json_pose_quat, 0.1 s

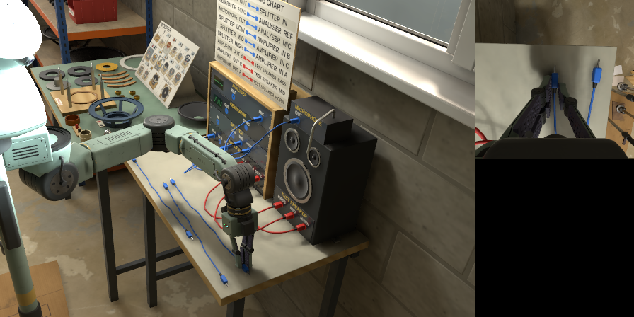R 638 -312 23, 0 -23 -97, -100 0 0, 11. Base. Camera 69 -1115 954, 47 71 -52, 86 -51 7
{"arm": {"position": [0.638, -0.312, 0.023], "rotation": [0.082, 0.704, -0.701, 0.081], "gripper": 0.011}, "base": [0.000, 0.000, 0.000]}

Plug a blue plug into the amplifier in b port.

{"arm": {"position": [0.638, -0.311, 0.027], "rotation": [0.081, 0.706, -0.699, 0.081], "gripper": 0.000}}
